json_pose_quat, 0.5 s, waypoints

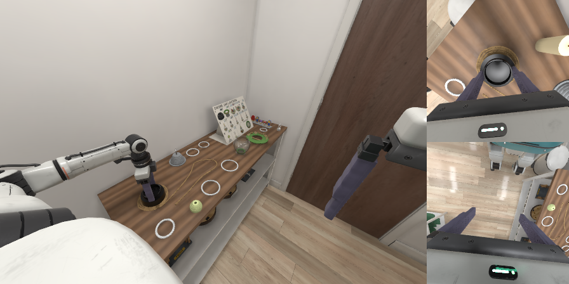R 366 -70 376, 0 0 -100, 0 100 0, 128. L 293 559 48, 0 0 -100, 55 84 0, 81. Base. Head 40 32. Camera 139 57 590, 65 55 -53, 64 -77 0
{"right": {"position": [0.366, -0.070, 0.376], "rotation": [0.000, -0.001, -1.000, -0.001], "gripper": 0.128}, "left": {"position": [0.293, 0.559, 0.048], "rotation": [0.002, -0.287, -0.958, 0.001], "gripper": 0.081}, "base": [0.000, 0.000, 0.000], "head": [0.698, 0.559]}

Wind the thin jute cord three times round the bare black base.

{"left": {"rotation": [0.000, -0.724, -0.690, -0.003], "gripper": 0.071}, "head": [0.697, 0.559]}
